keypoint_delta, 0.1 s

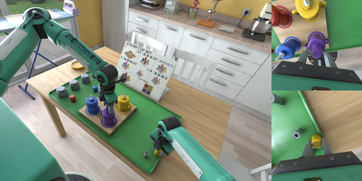R 182 679 322, 0 100 0, 63 0 -78, 31. L -83 573 486, 0 100 0, 55 0 -84, 48. Base. Camera 721, 7 67 74, 99 -10 0

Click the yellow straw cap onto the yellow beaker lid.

R496477506509500489491500512 L498476501501499500501500500 B500500500
